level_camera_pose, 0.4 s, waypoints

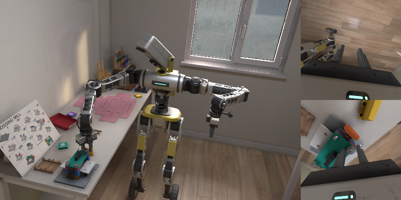R -308 964 1244, 1 100 -1, 74 0 67, 33. L 413 843 1316, -1 100 1, -24 0 -97, 40. Base. Camera 1072, 3 44 90, 100 -6 0
R423741561501600499574500567033 L603711579499600501476500403040 B500500500

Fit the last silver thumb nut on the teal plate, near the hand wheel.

R423740561501600499574500568034
